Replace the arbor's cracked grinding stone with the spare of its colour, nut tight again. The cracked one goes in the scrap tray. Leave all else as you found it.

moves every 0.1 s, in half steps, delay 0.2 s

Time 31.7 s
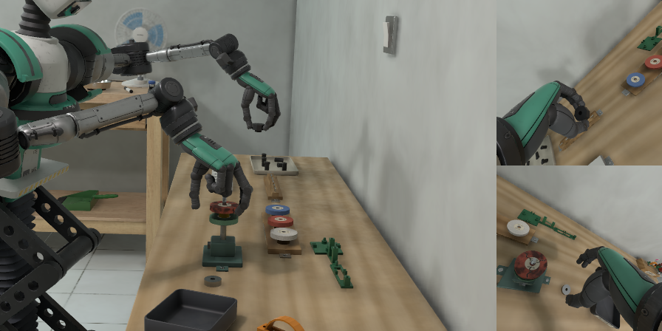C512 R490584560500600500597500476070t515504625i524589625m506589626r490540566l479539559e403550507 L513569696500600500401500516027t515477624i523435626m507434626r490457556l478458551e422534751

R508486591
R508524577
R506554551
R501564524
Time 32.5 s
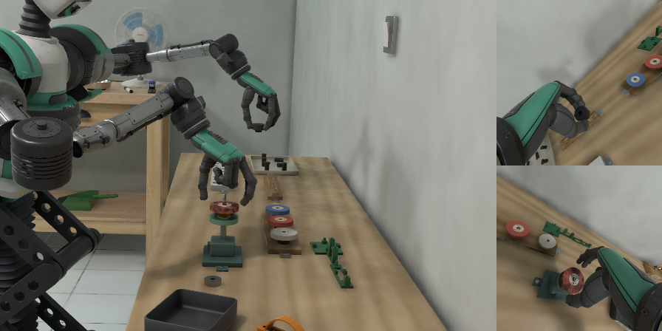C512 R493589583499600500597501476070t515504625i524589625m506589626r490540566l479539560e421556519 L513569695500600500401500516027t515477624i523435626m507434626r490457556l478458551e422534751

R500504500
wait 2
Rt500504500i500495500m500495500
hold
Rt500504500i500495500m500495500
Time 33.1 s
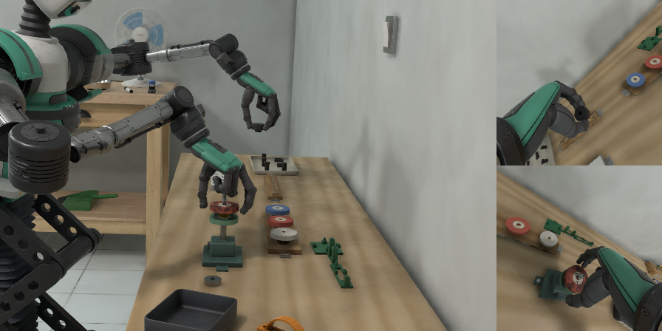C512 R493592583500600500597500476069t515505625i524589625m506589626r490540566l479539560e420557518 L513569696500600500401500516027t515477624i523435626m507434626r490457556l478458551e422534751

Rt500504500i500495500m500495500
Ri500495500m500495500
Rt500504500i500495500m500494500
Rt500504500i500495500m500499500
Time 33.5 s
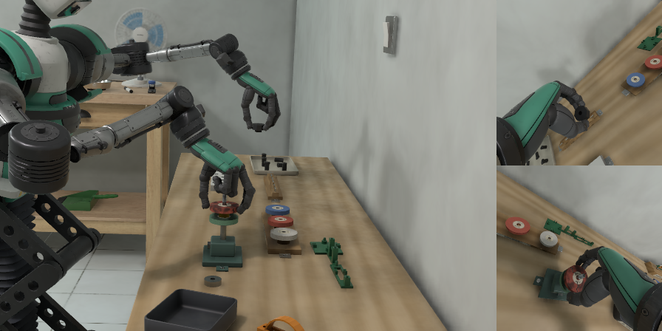C512 R493592582500600500597500476057t515510625i524582625m506582626r490540566l479539560e420557518 L513569696500600500401500516027t515477624i523435626m507434626r490457556l478458551e422534751

Rt500499500i500499500m500499499
Rt501506500i500498500m500496499l500500499
Rt501513498i499494499m500492498r500500497l500500498 Lt501486497i500506498m499507498
Rt501518498i499491499m500490498l501500497
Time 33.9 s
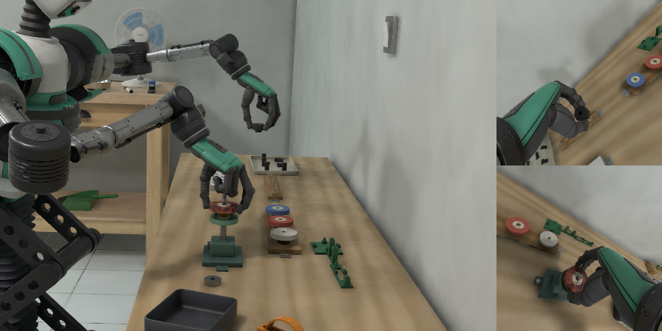C512 R493592582500600500597500476054t515511625i524579625m506580625r490540566l479539560e420557518 L513569696500600500401500516027t515477624i523435626m507434626r490457556l478458551e422534751

Rr500500497
R498496501t501518498i499490499m500489498r500500497l501501497
R498488501r500500497
R500480500r500500497l500500498
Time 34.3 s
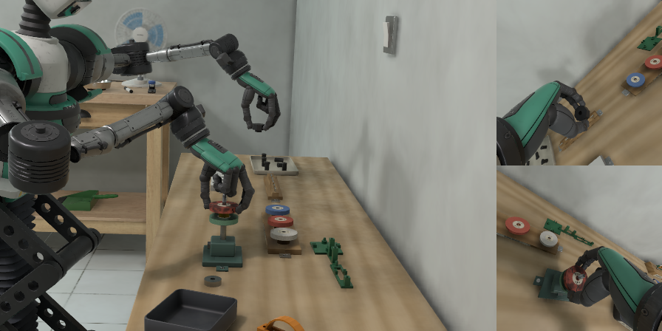C512 R493592582500600500597500476051t515513624i524579625m506579625r490540562l479539556e420557518 L513569696500600500401500516027t515477624i524436625m506434626r490457556l478458551e422534751

R498470501r500500497l500500498
R498466501
R498464501r499501498l500501498 Lt502485496
R498462497 Lm500508497
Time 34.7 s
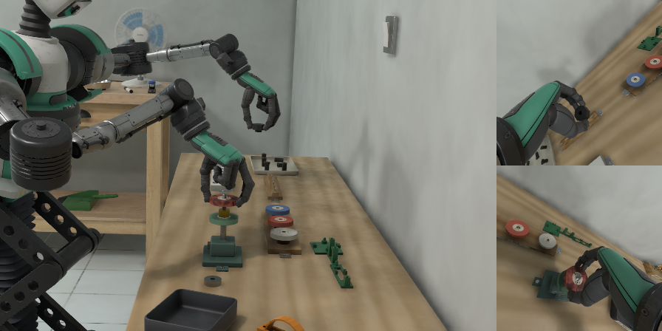C512 R493588582500600500597500476051t515513625i524578625m506578626r491540559l479540553e420556518 L513569696500600500401500516027t515477624i524436625m506434626r490457556l478458551e422534751

R498454491500502500500 Li499507498
R497454472500508500500r500501499l500501499 Lt501485497
R494466445500520500500
R492482419500530500500 Lt501484496
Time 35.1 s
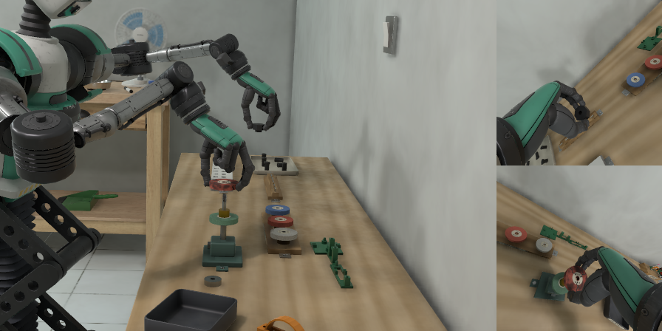C512 R492579581500600500597500475051t515513625i524578625m506578626r490541557l479541552e422553518 L513569696500600500401500516026t516476624i524435625m506434626r490457556l478458551e422534751

R490500403500534500500r500501499 Lm500509497
R489514398500536500500 Lt501483496i498508498
R488526401500536500500
R490532403500536500500 Lm499509496
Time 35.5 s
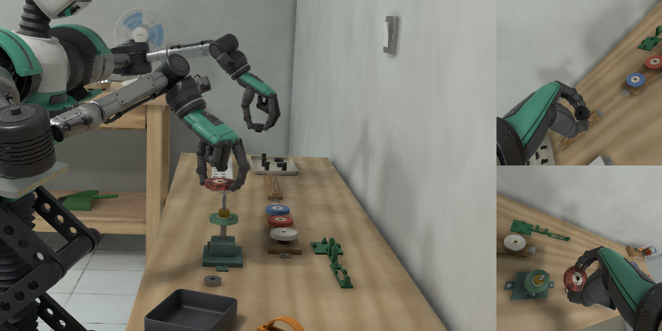C512 R490577563500600500589500454051t515513625i524578625m506578626r490542556l478541551e415549512 L513569696500600500401500516026t515476624i524435625m506434626r490457556l478458551e422534751

R490534403498536501500 Lt501482495m499510496
R490534403498538501500
R490534403500538500500
R490534403499536498500
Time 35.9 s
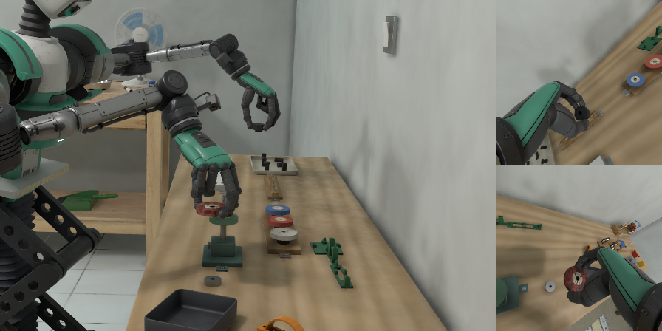C512 R488584542500600500574501432051t515513625i524578625m506578626r490542556l478541551e404548507 L513569696500600500401500516026t515476624i524435626m506435626r490457556l478458551e422534751

R488534404499536498500
R488532404500536500500
R489532406498536501500
R490534417498532501500
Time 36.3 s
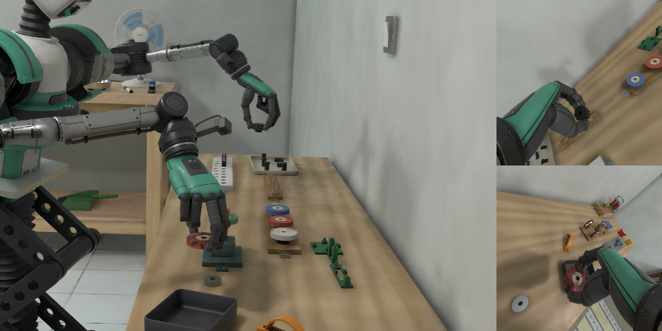C512 R486591522500600501552500415051t515513625i524578625m506578626r490542556l478541551e396547504 L513569696500600500401500516026t515476624i524435626m506435626r490457556l478458551e422534751

R492540433500526500500
R496540455499518498500
R496536478
R498524494
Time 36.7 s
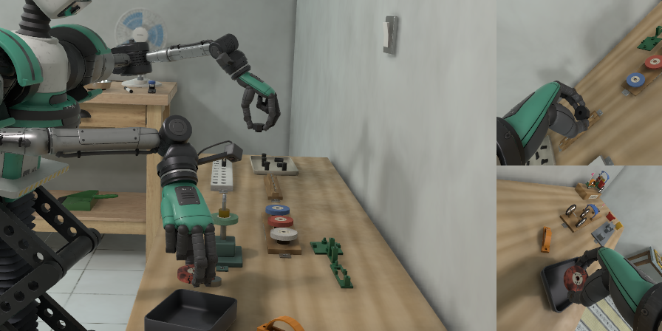C512 R484600505500600501532501405051t515513625i524578625m506578626r490542556l478541551e393547503 L513569696500600500401500516026t515476624i524435626m506435626r490457556l478458551e422534751

R500510497
R500502500
hold
hold
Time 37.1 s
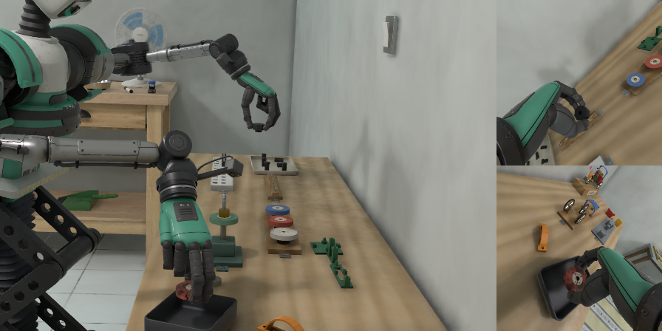C512 R484604503500600500531500405051t515513625i524578625m506578626r490542556l478541551e393548503 L513569696500600500401500516026t515476624i524435626m506435626r490457556l478458551e422534751

hold
R500516500
R500532500
R500544500
R500546500
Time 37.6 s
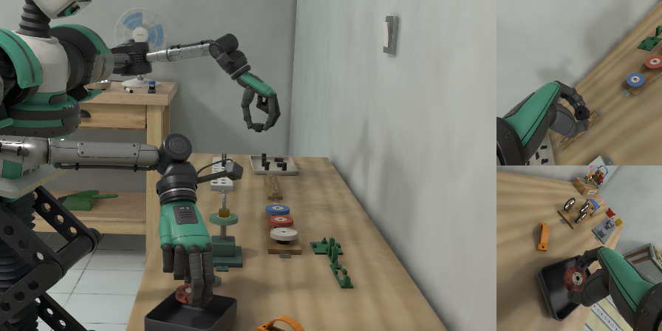C512 R484607503500600500531500405051t515513625i524578625m506578626r490542556l478541551e393549504 L513569696500600500401500516026t515476624i524435626m506435626r490457556l478458551e422534751

R498540501
R500526500500502500500
R500512500
hold
